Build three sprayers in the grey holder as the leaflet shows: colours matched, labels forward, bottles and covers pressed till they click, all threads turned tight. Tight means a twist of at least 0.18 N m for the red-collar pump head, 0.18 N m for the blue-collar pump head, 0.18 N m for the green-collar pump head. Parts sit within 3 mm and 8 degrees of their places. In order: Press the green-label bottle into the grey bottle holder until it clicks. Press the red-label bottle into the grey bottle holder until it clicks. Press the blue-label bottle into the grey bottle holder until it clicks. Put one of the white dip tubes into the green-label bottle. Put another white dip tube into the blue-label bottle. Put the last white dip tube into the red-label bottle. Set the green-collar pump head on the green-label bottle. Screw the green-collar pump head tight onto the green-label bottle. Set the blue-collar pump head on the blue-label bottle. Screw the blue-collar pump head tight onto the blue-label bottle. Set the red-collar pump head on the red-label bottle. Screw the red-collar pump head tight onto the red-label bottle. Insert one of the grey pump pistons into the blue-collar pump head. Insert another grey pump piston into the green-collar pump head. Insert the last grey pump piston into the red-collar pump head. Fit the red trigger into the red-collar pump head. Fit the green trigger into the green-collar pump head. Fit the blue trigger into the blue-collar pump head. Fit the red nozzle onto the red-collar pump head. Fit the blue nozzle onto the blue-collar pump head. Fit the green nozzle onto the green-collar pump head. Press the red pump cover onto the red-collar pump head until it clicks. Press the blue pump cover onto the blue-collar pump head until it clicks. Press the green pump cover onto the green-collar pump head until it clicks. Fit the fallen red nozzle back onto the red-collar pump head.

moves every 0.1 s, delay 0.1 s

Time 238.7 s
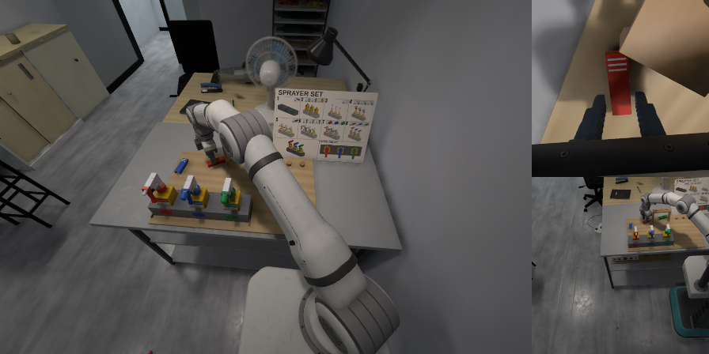C551 R442669410500600500545500411033e490576339

R500516500
R500514500
R501509499500501499500
hold
R500499500
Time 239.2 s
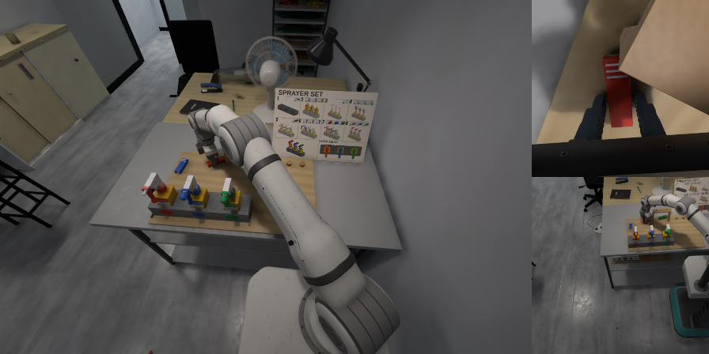C551 R442675410500600500545500411033e490579340

R500499500500500500467
hold
hold
hold
hold
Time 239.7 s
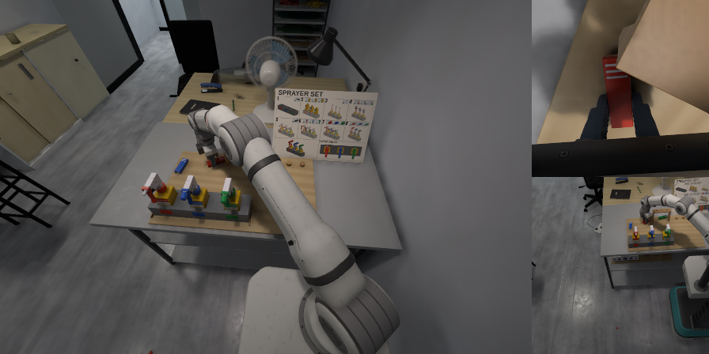C551 R442675410501600500545500411024e490579340

hold
hold
hold
hold
hold
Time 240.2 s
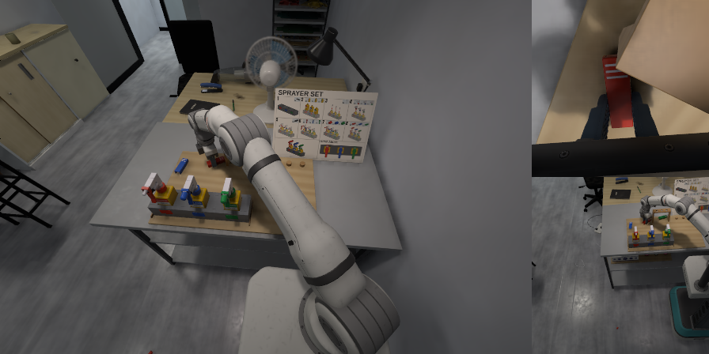C551 R442675410501600500545500411024e490579340

R499489499500499500500
R498478496500498501500
R492464485500492501500
R485458472500486502500
R478453460500480502500
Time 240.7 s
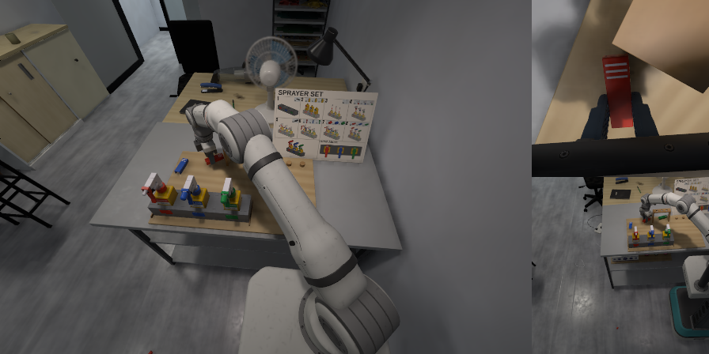C551 R440665406499600500551500414024e490569334

R476453454499477503500
R475453452499476503500
R474452453500477503500
R474451453501477504500
R475451453501476504500
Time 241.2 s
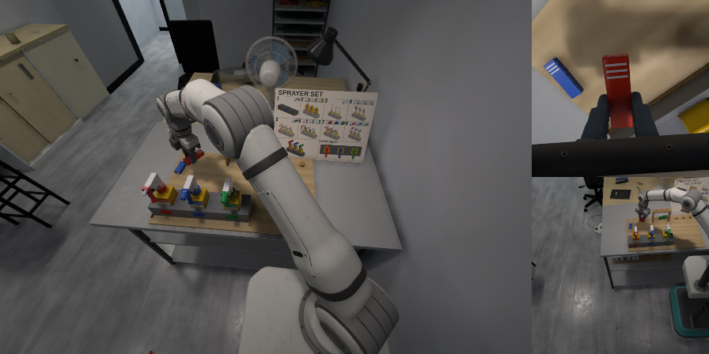C551 R428641384494600500580504441024e490549317

R475456450500475504500
R474462447500475504500
R475473447499476503500
R479483452499478503500
R486499468499485502500
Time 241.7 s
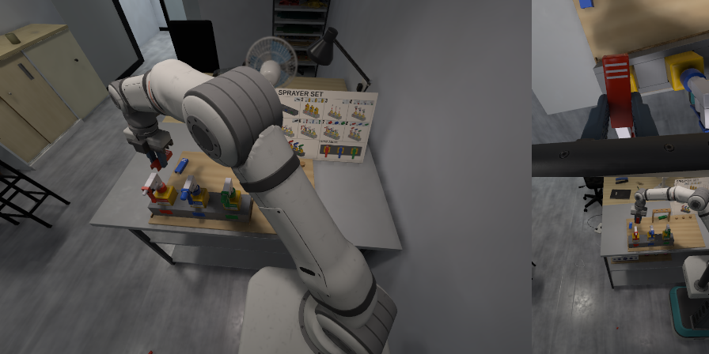C551 R415622358488599496597511480024e491539303

R493510485499493501500
R498510496499498500500
hold
R500500500
R500500500
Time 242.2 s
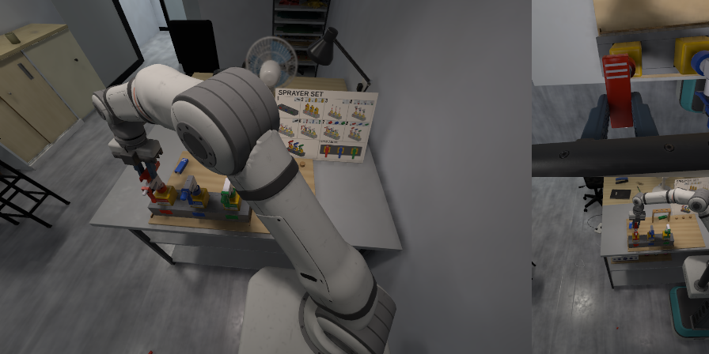C551 R412624352488599494599512490024e490539301

hold
hold
R502503499
R502506499501499501500
R502507499
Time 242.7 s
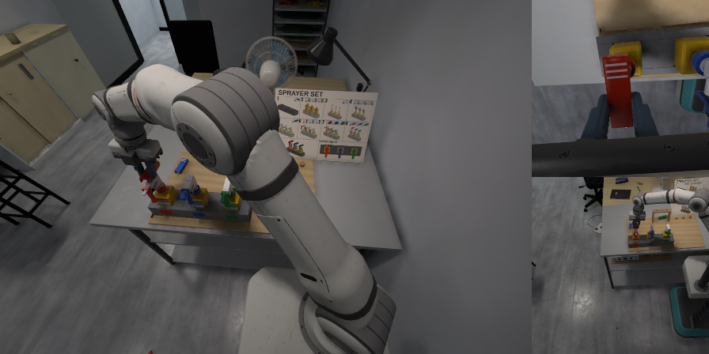C551 R412625351487599494599512490024e490539301

R501505500
R498503500
R497501500
R497501500
R499502500500500499500
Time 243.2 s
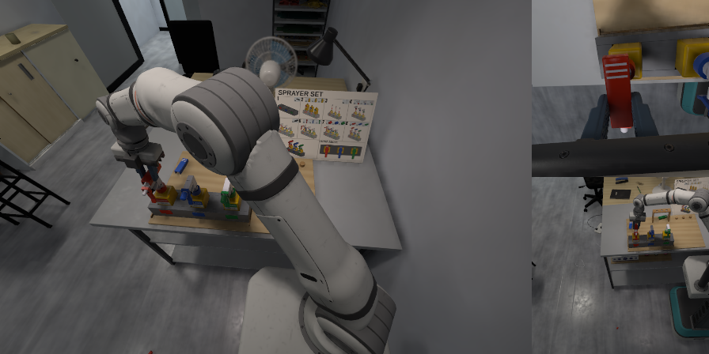C551 R412627351487599495599512491024e490539301

R499503500500500497500
R499504500501500494500
R499506500503500492500
R500509500506500491500
R500511500
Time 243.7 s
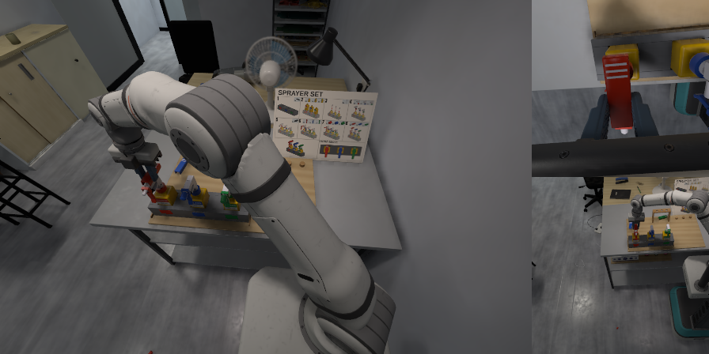C551 R412628352496600499599504491024e486542301

R500512500
hold
hold
hold
hold
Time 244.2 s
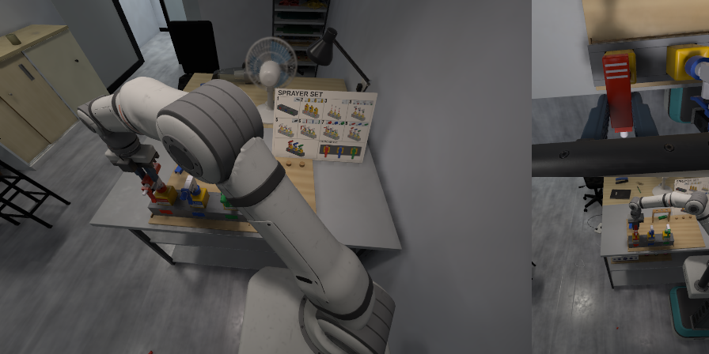C551 R411628352499600503600501491024e485542301

R500507500497500501500
R500503500496500503500
R501497500495500506500
R501492500496500507500
R501488500497500506500
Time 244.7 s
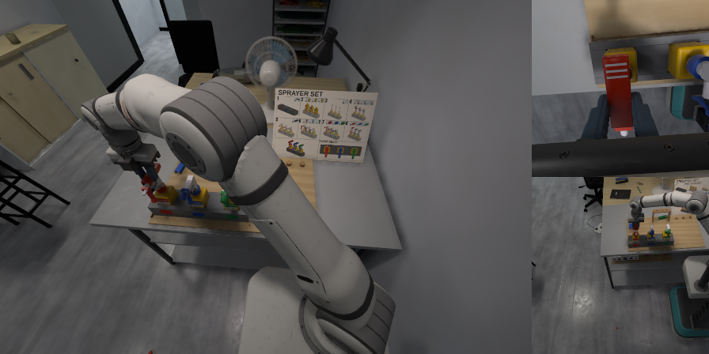C551 R412627351494600498599506491024e488540301

R501487499497500506500
R501494500
R501500501499500502500
R500503500
hold
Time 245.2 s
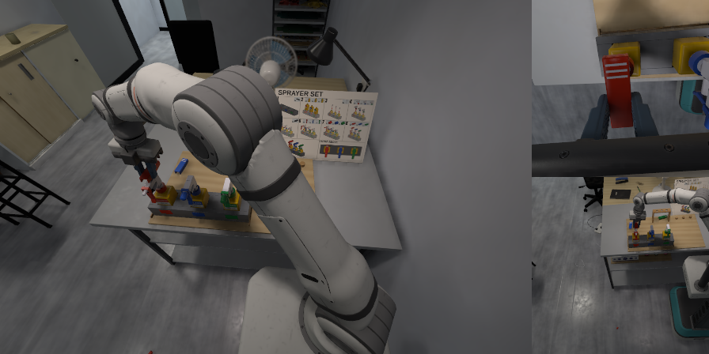C551 R412624352487599495599512490024e491538301

hold
hold
R500503500500499500500
R500506501
R500507501499499500500
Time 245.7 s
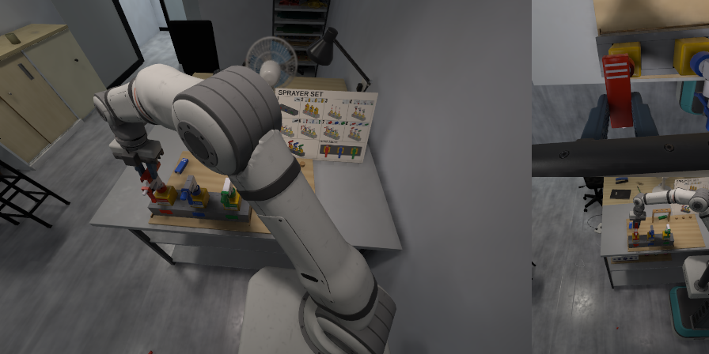C551 R412625352487599495599512491024e490539301

R500505500
R499503500
R497502500
hold
R498501500
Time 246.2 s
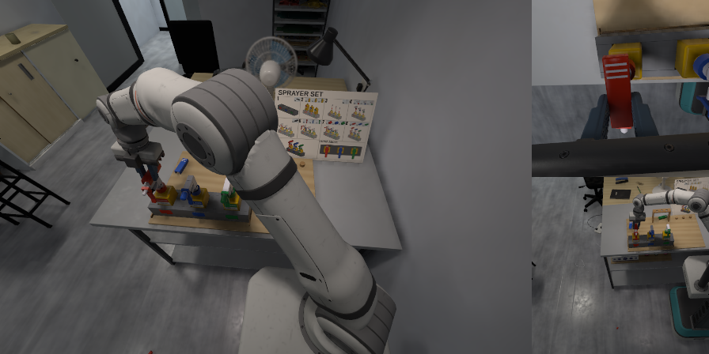C551 R412627352488599494599512491024e489540302

R499502500501500498500
R499504500502500494500
R499506499504499492500
R500507500505499492500
R500507500504500495500
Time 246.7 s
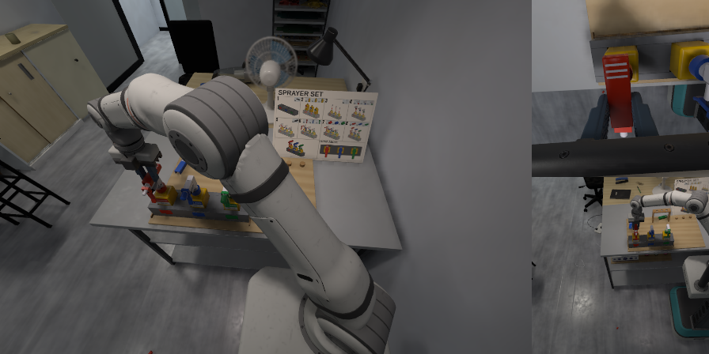C551 R412629352497600499600503492024e486542302

R500506500
hold
hold
hold
R500501500
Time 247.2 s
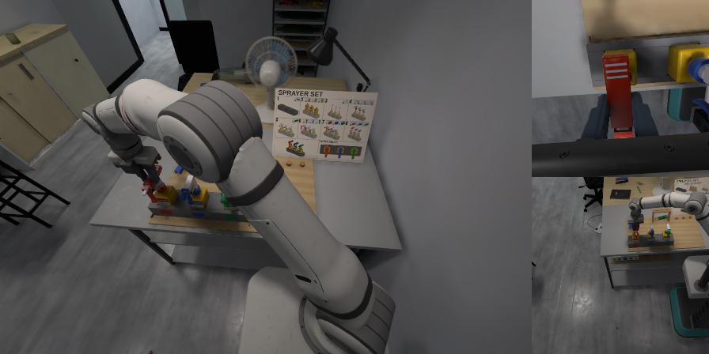C551 R412631352499600501600501492024e485543301

hold
R500504500
R500508500
R500512500
R500515500
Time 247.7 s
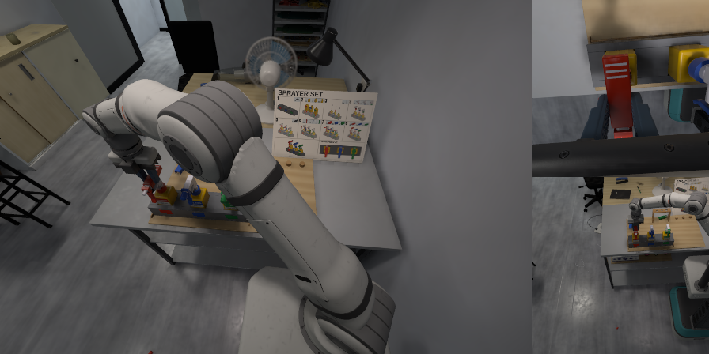C551 R411631352499600501600502492024e484543302

hold
hold
R500511500
R500506500
R500502500
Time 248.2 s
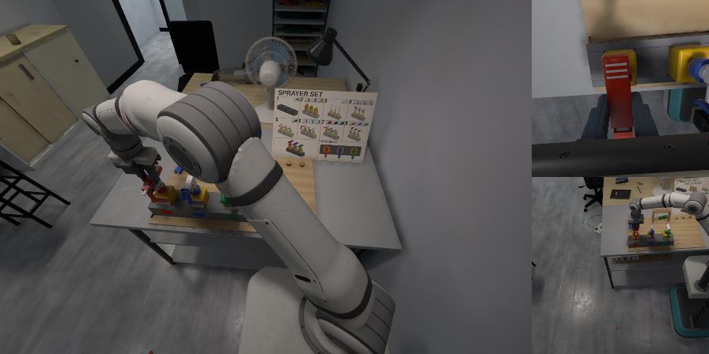C551 R412631352499600501600501492024e484543302

R500499500
R500498500
hold
hold
hold
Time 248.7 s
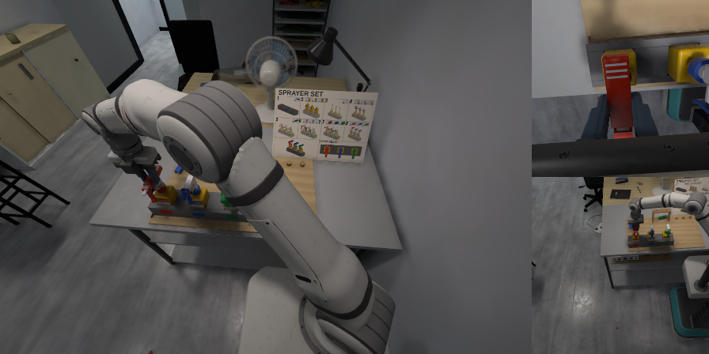C551 R412631352500600500600500492024e485543301

R500498500500500500510
hold
hold
hold
R500500500
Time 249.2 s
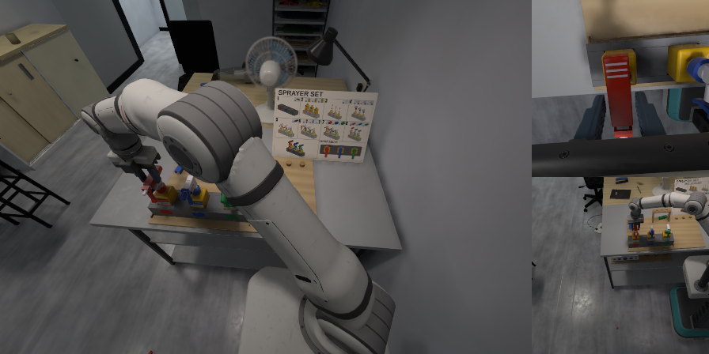C551 R412630352500600501600500492034e485543301

hold
hold
R500496500
R500491500
R500485501
R501484503
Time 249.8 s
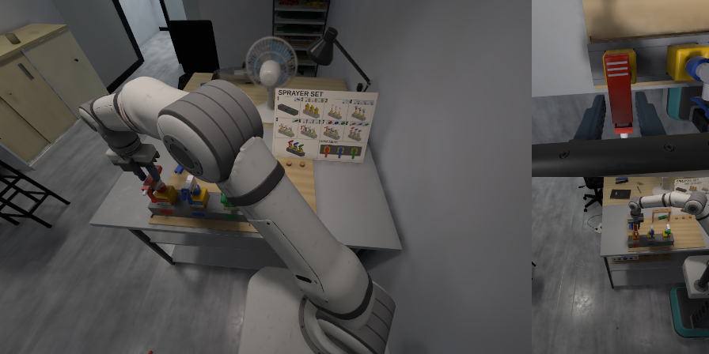C551 R412627352500600500600500492034e485542301

R501486511502500499500
R502490521503500498500
R502496534505501497500
R502504543506502496500
R499520549506503496500
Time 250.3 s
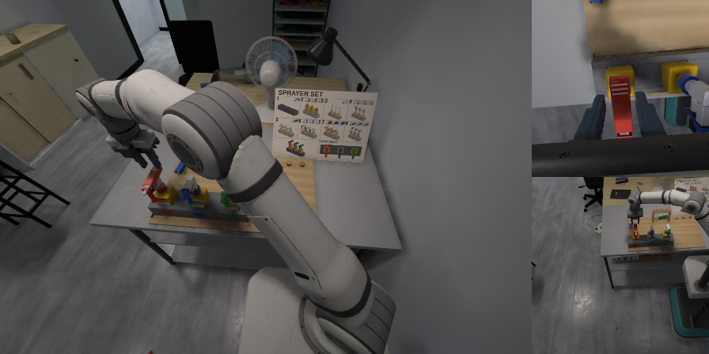C551 R413623364503600507600497490034e483546306

R495535550506504497500
R492548547505505499500
R491553543505505500500
R491556541505505501500
R490556540505505502500
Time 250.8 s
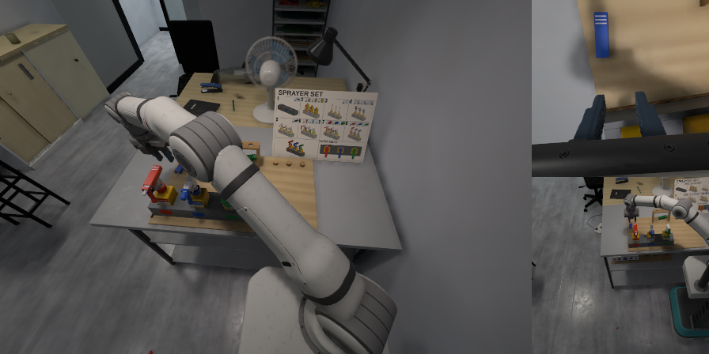C551 R410646388507599514598496482034e474568320

R492554536505504502500
R494549529505503502500
R497538519503502502500
R499526510
R500513504
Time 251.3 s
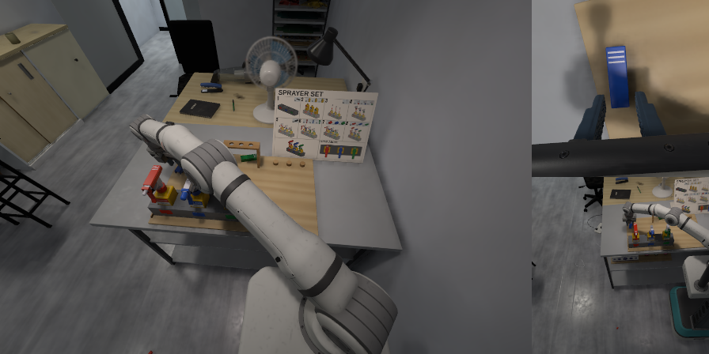C551 R408668401505598519597499477034e471588328

hold
hold
hold
R500506501
R500511502501501501500
R500514503
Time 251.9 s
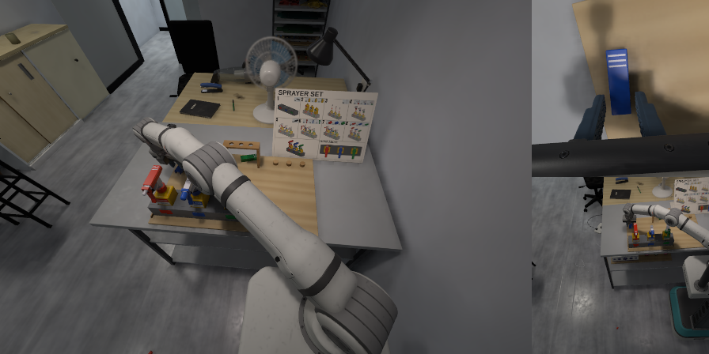C551 R407670401505598520597500477034e470590329

R500511502
R500507502
hold
hold
R501500499500500500466
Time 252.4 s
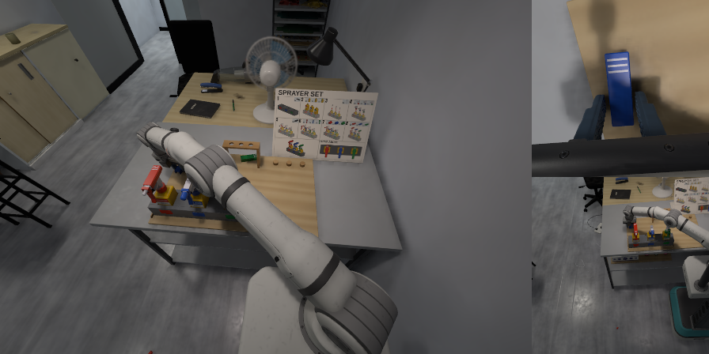C551 R407674402504598520597501476034e470592329

hold
hold
hold
hold
hold
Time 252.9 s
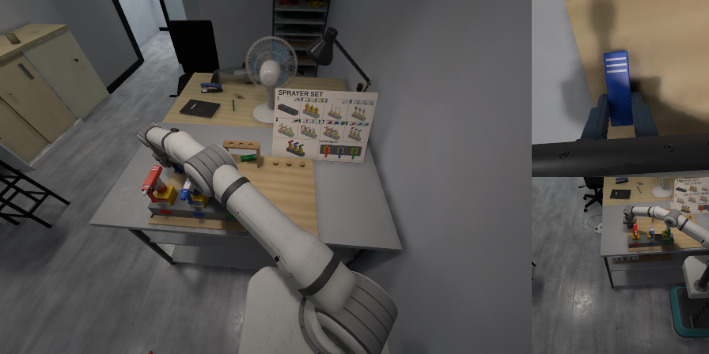C551 R408674402504598520597501476024e470592329

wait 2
R499489498
R499477495
R501461486498502502500
R505452475497503503500
R512448465496502503500
R521450457495500502500
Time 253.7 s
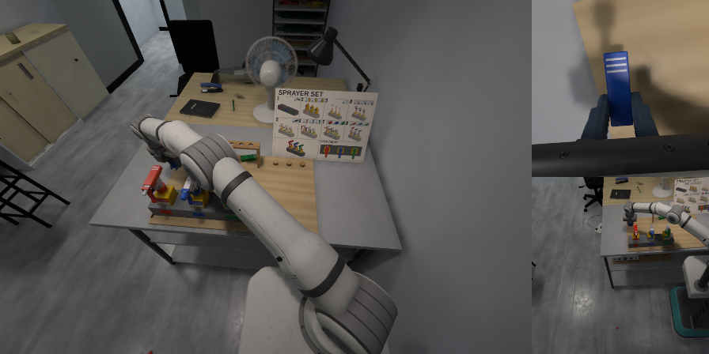C551 R408658395502598518596503474024e475572323

R530454455496497501500
R536457455497494500500
R537459454498492500500
R536460454498493501500
R536460454499494502500
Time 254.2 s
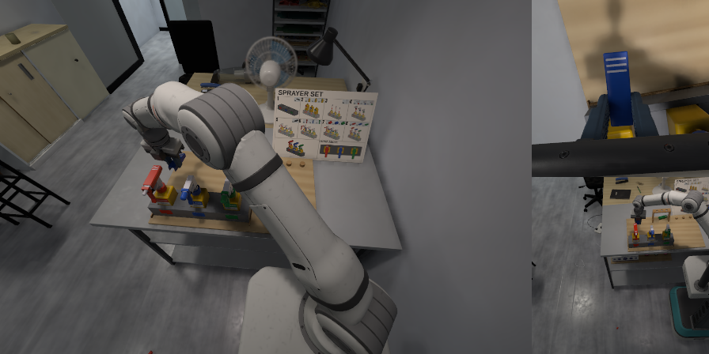C551 R424636372499599513598504482024e492540306

R536462454501494504500
R534470455502495505500
R532480459501496505500
R521496473500497503500
R510508487
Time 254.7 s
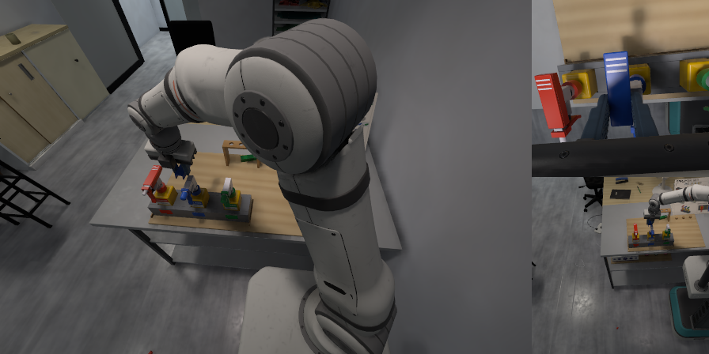C551 R441621350490598515599512490024e512523287

R502511497500500500500
hold
hold
hold
hold
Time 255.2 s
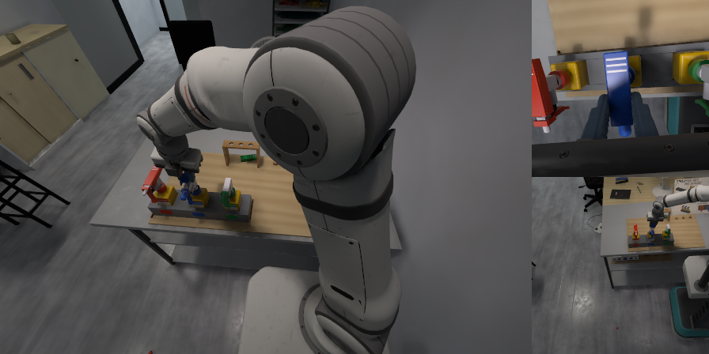C551 R442624348489598515599512491024e512523287

hold
R501502500
R501505501
R501506501
R500505500
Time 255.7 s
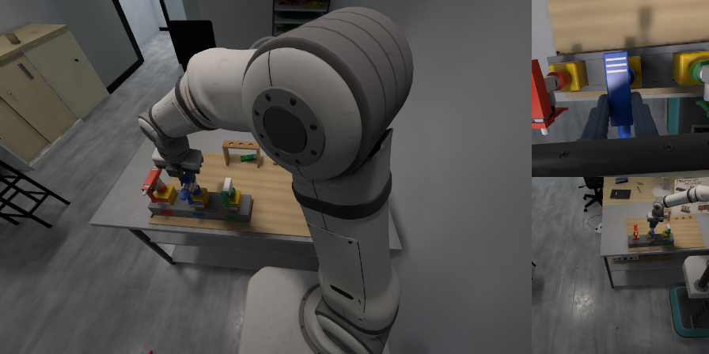C551 R442626349489598515599512491024e511523287

R499502500501500500500
R497501500
hold
R499501500
R499504500500500497500
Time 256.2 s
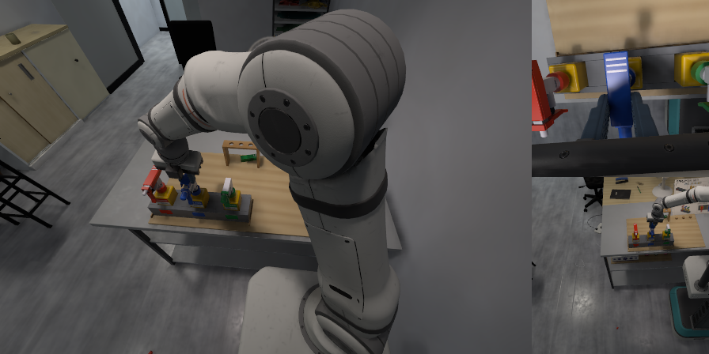C551 R442626349489598516599512491024e510524288

R499505500501500493500
R499508500503500491500
R499509500505500492500
R500506500505500495500
R500505499
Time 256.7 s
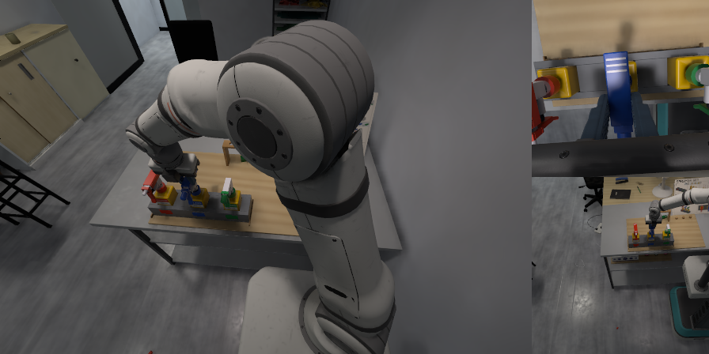C551 R442629349501598521600501491024e506526288

R500504500
hold
hold
R500505500
R500508501
R500512501
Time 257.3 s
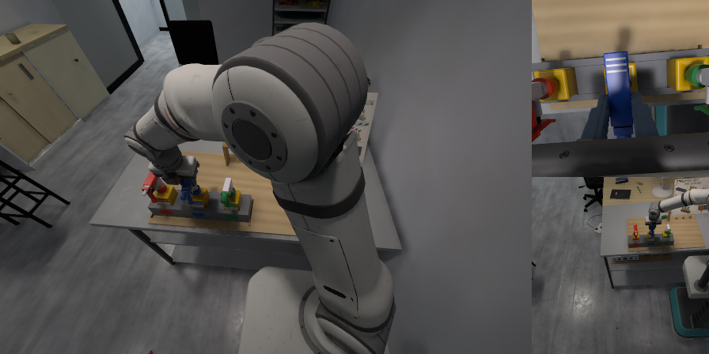C551 R442630349501597523600501491024e505526289

R500514501
R500514501
hold
R500509501
R500505500
R500501500
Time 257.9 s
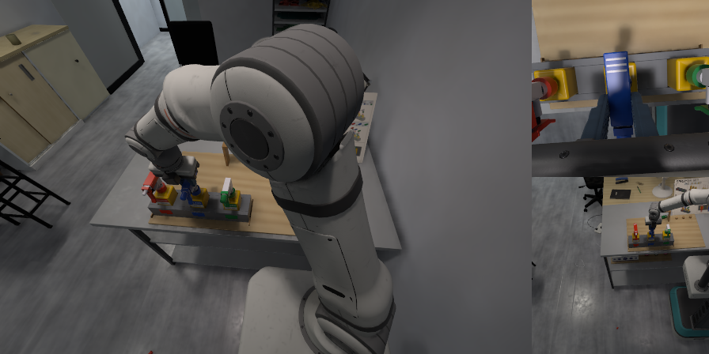C551 R441630349501598522600501491024e505526289

R500498499
hold
hold
R500497499500500500510
hold
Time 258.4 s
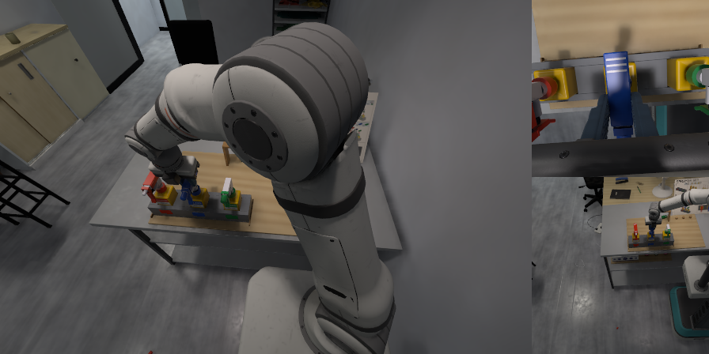C551 R442630348501598521600501491024e506526288

hold
hold
hold
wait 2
R500490500
R500479500
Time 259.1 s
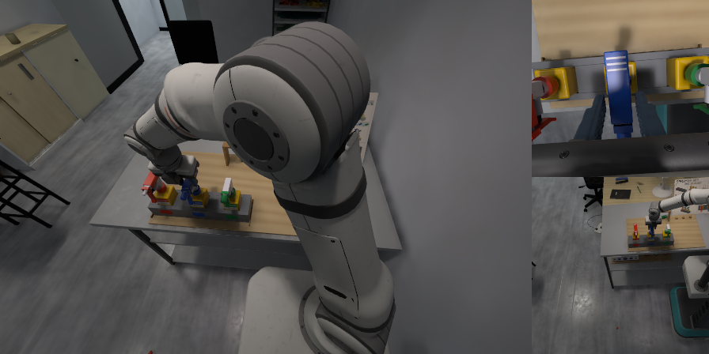C551 R442629348501598522600500491034e506525288

R500465500
R500458500
R500462500
R500473500
R500487500
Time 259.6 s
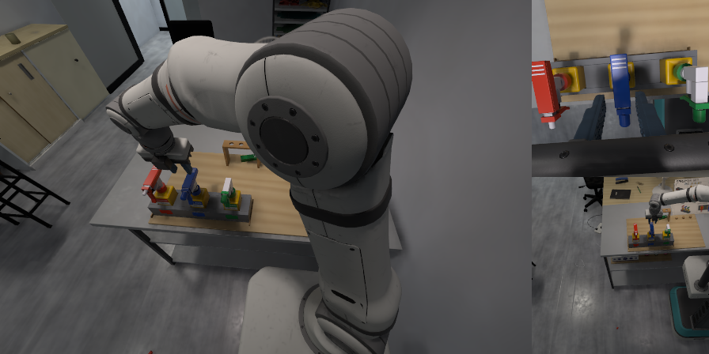C551 R442612348501598522600501491034e511522284

hold
hold
hold
B498500499
B492500496
B482500492
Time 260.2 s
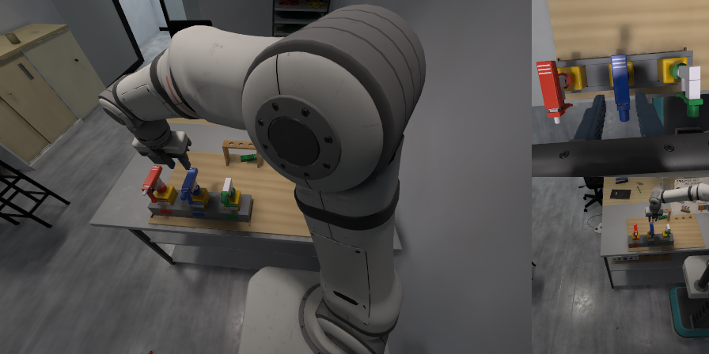C551 R442610348501598521600501491034e512522283

B473500485
B464501478
R500500500 B456501473
R501500501 B449501469
B445501467
